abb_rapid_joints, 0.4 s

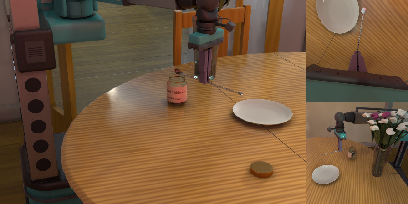R joints 66 94 236 0 -94 -3, 359 -688 126, 0 0 -100, -89 -46 0, 3. Torso joints 573. Camera -240 -1959 686, 28 86 -42, 95 -31 -1
MoveAbsJ [65.8,93.9,235.5,-0.1,-93.7,-3.4], vmax, fine, tool0;
g_MoveTo 2.6;
Set_torso [573.1];

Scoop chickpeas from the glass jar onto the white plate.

MoveAbsJ [66.0,93.8,257.8,-0.3,-95.4,0.8], vmax, fine, tool0;
g_MoveTo 0.2;
